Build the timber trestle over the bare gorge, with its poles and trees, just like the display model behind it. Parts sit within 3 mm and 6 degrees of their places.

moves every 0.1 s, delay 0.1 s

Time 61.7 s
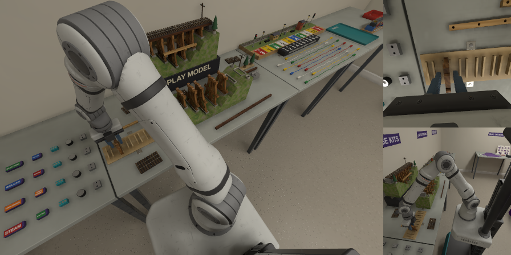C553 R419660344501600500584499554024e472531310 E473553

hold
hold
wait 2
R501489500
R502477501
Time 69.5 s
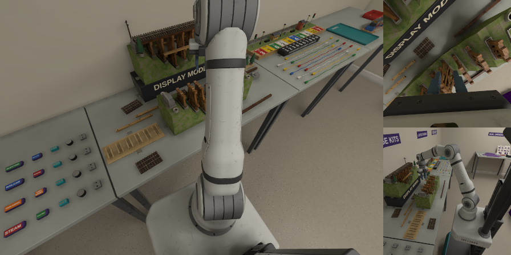C553 R508616421501600500599499489029e516528332 E473553

R436507485500528501500
R437512485500528501500
R438516486500528500500
R439520486500527500500
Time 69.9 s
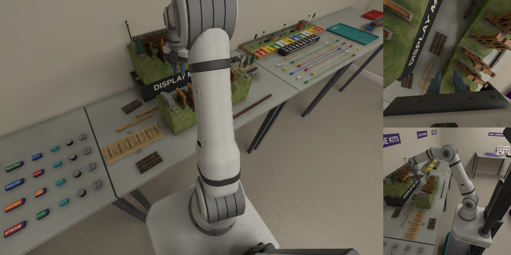C553 R485620416501600500590499456029e509528330 E473553

R442526486500525501500
R446532487500523501500
R452539489500521501500
R457544491500519500500
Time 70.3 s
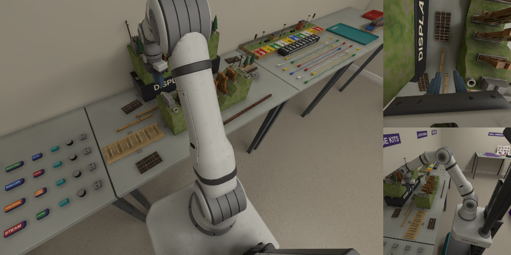C553 R459634409501600500567499425029e495533333 E473553

R468544493500515500500
R478539495501510501500
R490530497
R497520499
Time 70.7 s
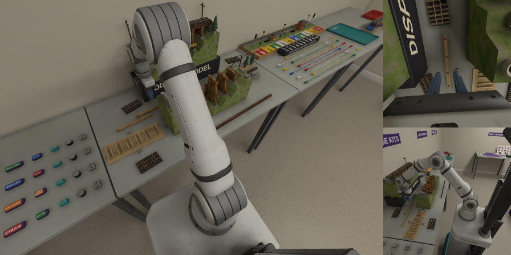C553 R449649407500600500554500416029e489539337 E473553

R500510500500500500500
hold
hold
hold
hold
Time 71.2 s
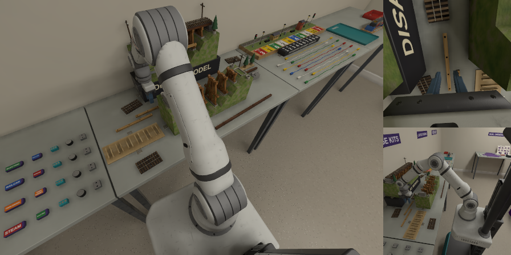C553 R449652407500600500554500416029e487541339 E473553

hold
R500510500
R500522499
R500533499
R499535499500500501500
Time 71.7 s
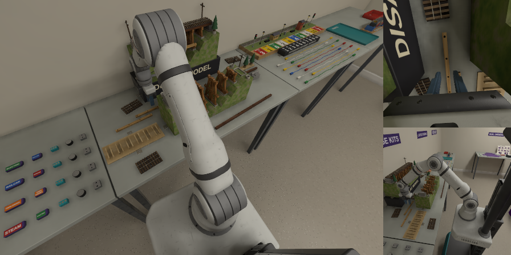C553 R449660407500600500554500416029e485544342 E473553

R500530499
R500520500
R500509500
R500503500
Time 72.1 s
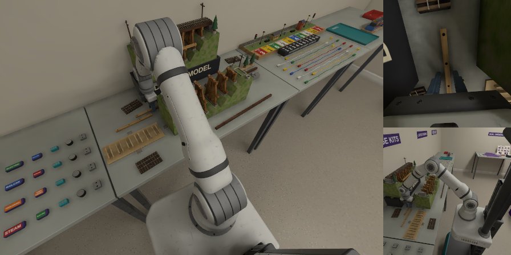C553 R449669407499600500554500416029e484548345 E473553

hold
R500500500500500500479
hold
hold
hold
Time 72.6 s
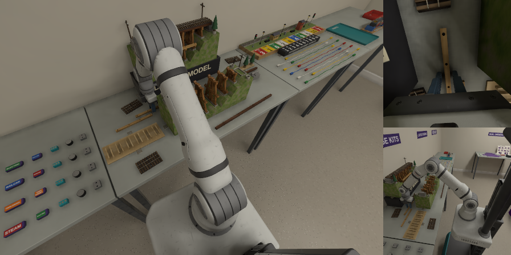C553 R449670407499600500554500416016e484548345 E473553

hold
hold
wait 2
R501488500
R501474500
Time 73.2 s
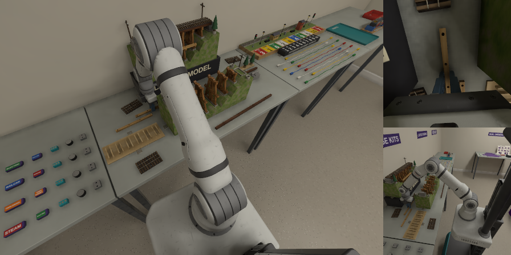C553 R449670407499600500554500416011e484548345 E473553

R500457499
R501448499
R507447501
R516452503
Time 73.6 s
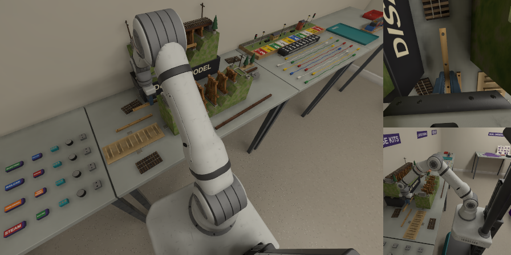C553 R449652407499600500554501416011e489539338 E473553

R531457507
R545460510
R555462512
R557465513
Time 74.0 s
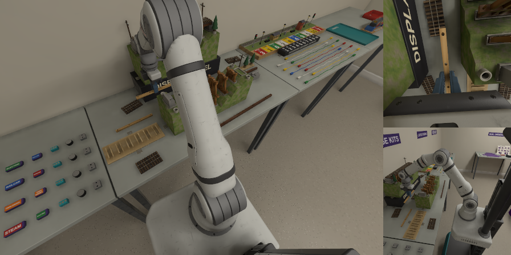C553 R464634410499600500554501416011e499531333 E473553

R558467513
R560470513
R562474513
R563481514
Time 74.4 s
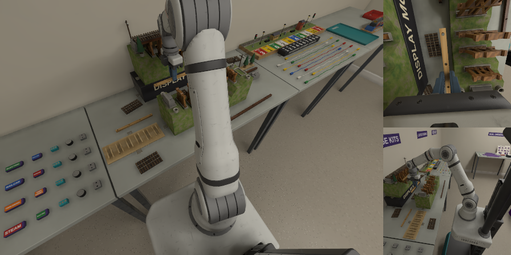C553 R488621415499600500554501416011e510528330 E473553

R560490514
R554500513
R539513509500500499500
R523523506
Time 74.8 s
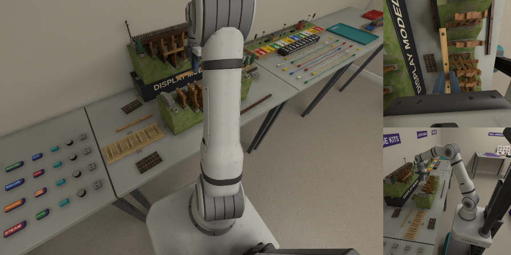C553 R512618421499600500554500416011e518529333 E473553

R510534502
R503540501
R500534500
R499523500
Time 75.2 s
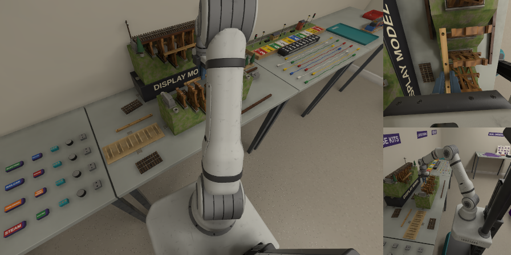C553 R516632422500600500554500416011e519532338 E473553

R500511500
R500504499
hold
hold
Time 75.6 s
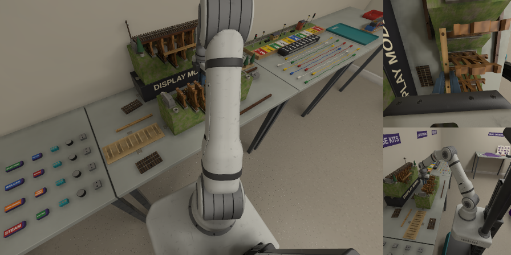C553 R516636422500600500554500416011e519533339 E473553

hold
hold
R500501500
R500503500
R501505500
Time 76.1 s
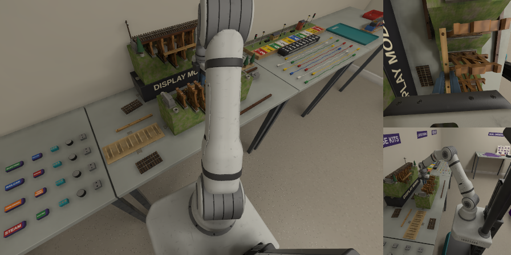C553 R516637422500600500554500416011e519533339 E473553

R501506500
R501506500
R500506500
R500505500
